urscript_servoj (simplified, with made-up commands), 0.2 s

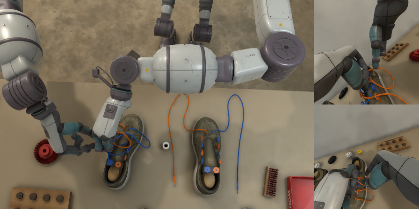R joints 135 55 -89 86 -75 59 -118, 887 -232 142, -14 72 -68, 90 -18 -38, 3, tips 21 41 153, 24 75 155, 9 55 93. L joints 133 13 -90 94 29 -78 78, 892 -177 135, 50 2 -87, -86 15 -49, 0, tips 24 -49 134, 28 -65 136, 9 -56 79. Torso joints 241. Base. Camera 980 5 1023, -27 -6 -96, -16 99 -1
right: servoj([2.3577, 0.9533, -1.5513, 1.4925, -1.3038, 1.0353, -2.0529])
right: rq_move(249)
right: set_thumb([0.021, 0.041, 0.153])
right: set_index([0.024, 0.075, 0.155])
right: set_middle([0.009, 0.055, 0.093])
left: servoj([2.3169, 0.2321, -1.5760, 1.6438, 0.5041, -1.3566, 1.3691])
left: rq_move(255)
left: set_thumb([0.024, -0.049, 0.134])
left: set_index([0.028, -0.065, 0.136])
left: set_middle([0.009, -0.056, 0.079])
set_torso([0.241])
set_base([0.000, 0.000, 0.0000])

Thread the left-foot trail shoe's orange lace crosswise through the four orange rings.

right: rq_move(248)
left: set_thumb([0.026, -0.058, 0.129])
left: set_index([0.030, -0.056, 0.130])
set_base([0.000, 0.000, 0.0001])
